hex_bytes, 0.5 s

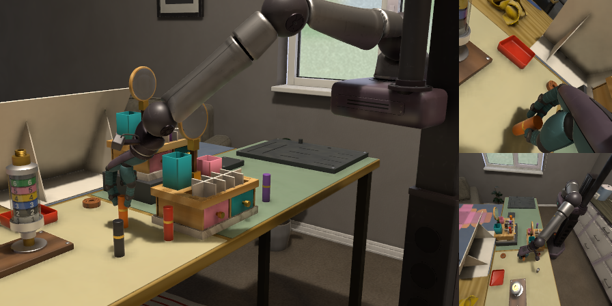R -253 400 1133, 0 100 0, -83 0 56, 15, tips 15 30 125, 24 60 125, 6 62 126, -10 41 62, -21 39 57. Base. Camera 452, 0 24 97, 100 -1 0

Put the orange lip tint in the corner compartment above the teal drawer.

7FF7FD707800800800FE98008008008008008008008008008028047DB7FA8017DC800800800
